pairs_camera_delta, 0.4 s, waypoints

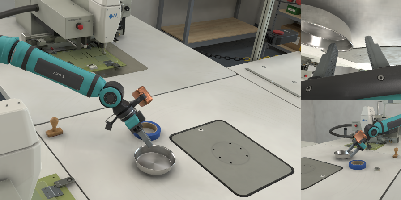R -9 155 1487, 58 78 23, -14 -18 97, 48. Camera 906, 11 -87 -48

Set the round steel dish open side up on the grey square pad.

position x=+16 y=+21 z=+6 rotation rx=+0.1 ry=+0.1 rz=+0.0
